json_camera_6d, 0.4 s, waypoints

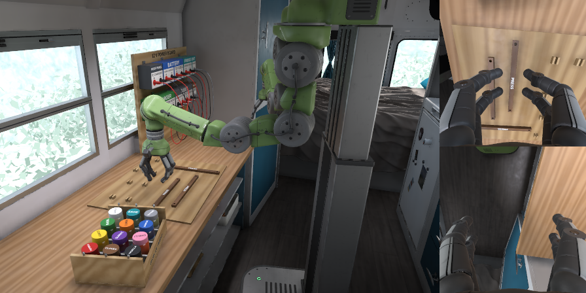R 251 -164 1692, 0 93 36, -99 -5 11, 126, tips 18 -74 147, 18 74 147, -18 74 147, -18 -74 147. L -223 108 1137, -1 93 36, -97 -9 21, 33, tips 18 25 146, 18 -24 146, -18 -25 146, -18 25 146. Base. Camera 634, 0 -93 -37
{"right": {"position": [0.251, -0.164, 1.692], "rotation": [-0.119, 0.360, -0.926, -0.993, -0.045, 0.110], "gripper": 0.126, "thumb": [0.018, -0.074, 0.147], "index": [0.018, 0.074, 0.147], "middle": [-0.018, 0.074, 0.147], "ring": [-0.018, -0.074, 0.147]}, "left": {"position": [-0.223, 0.108, 1.137], "rotation": [-0.226, 0.352, -0.908, -0.974, -0.087, 0.209], "gripper": 0.033, "thumb": [0.018, 0.025, 0.146], "index": [0.018, -0.024, 0.146], "middle": [-0.018, -0.025, 0.146], "ring": [-0.018, 0.025, 0.146]}, "base": [0.000, 0.000, 0.000]}

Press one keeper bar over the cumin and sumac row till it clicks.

{"right": {"position": [0.251, -0.164, 1.691], "rotation": [-0.118, 0.361, -0.925, -0.993, -0.042, 0.110], "gripper": 0.126, "thumb": [0.018, -0.074, 0.147], "index": [0.018, 0.074, 0.147], "middle": [-0.018, 0.074, 0.147], "ring": [-0.018, -0.074, 0.147]}, "left": {"position": [-0.212, 0.144, 1.209], "rotation": [-0.269, 0.353, -0.896, -0.963, -0.103, 0.249], "gripper": 0.033, "thumb": [0.019, 0.024, 0.146], "index": [0.018, -0.025, 0.146], "middle": [-0.018, -0.025, 0.146], "ring": [-0.018, 0.025, 0.146]}, "base": [0.000, 0.000, 0.000]}
